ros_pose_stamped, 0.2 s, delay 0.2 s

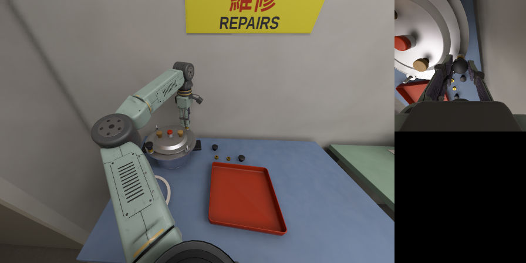R 828 25 180, 0 0 -100, 94 -35 0, 32. Base. Camera 242 -4 561, 79 -4 -61, -5 -100 0
pose: {position: {x: 0.8280, y: 0.0249, z: 0.1799}, orientation: {x: -0.821, y: -0.571, z: 0.000, w: 0.000}}
gripper: {position: 0.0319}
base: {forward: 0.0000, left: 0.0000, turn_left: 0.000}

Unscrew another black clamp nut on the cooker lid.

pose: {position: {x: 0.8277, y: 0.0238, z: 0.1799}, orientation: {x: -0.481, y: -0.877, z: 0.000, w: 0.001}}
gripper: {position: 0.0231}
base: {forward: -0.0001, left: 0.0000, turn_left: 0.000}
